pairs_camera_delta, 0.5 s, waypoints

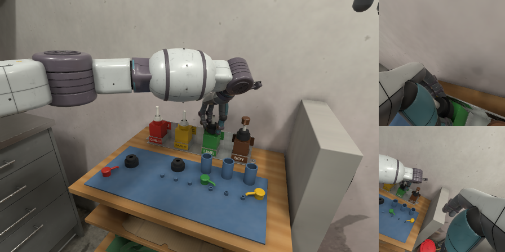R 177 -121 172, -3 90 44, 46 -38 80, 119, tips 21 -14 152, 30 130 154, 6 130 155. L 92 2 798, -4 90 44, 51 40 -76, 41, tips 22 -24 153, 30 -86 154, 6 -85 155. Camera 472, 2 -90 -44

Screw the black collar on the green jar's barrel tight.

R: position x=-2 y=-1 z=+0 rotation rx=-0.2 ry=+0.1 rz=-0.2 thumb thumb_x=+0 thumb_y=+0 thumb_z=+0 index index_x=+0 index_y=+0 index_z=+0 | L: position x=-1 y=+1 z=-2 rotation rx=-2.0 ry=+48.1 rz=+23.1 grip=-15 thumb thumb_x=+2 thumb_y=-26 thumb_z=-6 index index_x=-1 index_y=+17 index_z=-4 middle middle_x=+1 middle_y=+11 middle_z=-3
